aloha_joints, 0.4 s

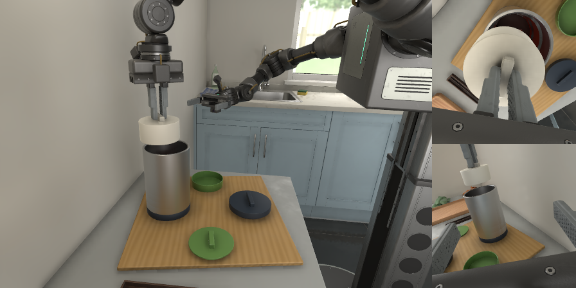R joints 70 38 -108 89 25 23 -107, 599 -60 236, 29 96 0, 96 -29 1, 110. L joints 114 28 -123 79 -73 25 -89, 608 301 284, 0 0 -100, -74 -67 0, 11. Torso joints 803. Camera 348 854 432, 20 -92 -34, -97 -22 3
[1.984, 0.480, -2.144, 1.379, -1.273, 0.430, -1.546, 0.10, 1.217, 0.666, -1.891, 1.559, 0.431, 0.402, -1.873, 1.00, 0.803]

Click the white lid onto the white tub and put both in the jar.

[1.961, 0.464, -2.111, 1.425, -1.262, 0.398, -1.475, 0.00, 1.217, 0.667, -1.891, 1.561, 0.431, 0.402, -1.874, 1.00, 0.803]
